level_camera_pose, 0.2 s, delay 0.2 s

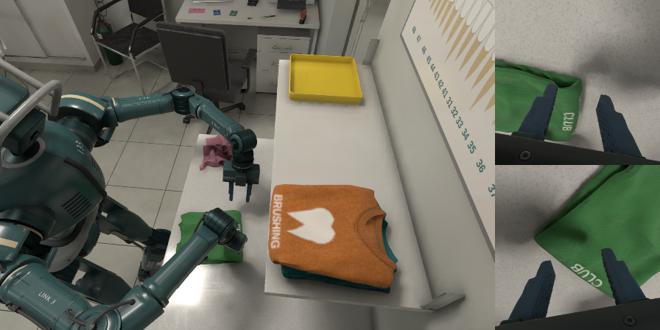R -55 828 361, 5 98 21, -88 -5 47, 51. L -27 829 521, -7 94 -32, 100 6 -5, 43. Base. Camera 1813, 0 78 62, 100 0 0
R486707340505598521412495547051 L493707380493594468600506495043 B500500500

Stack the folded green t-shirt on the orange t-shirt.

R490709339497596529403490524046 L493709375491594467600509498043
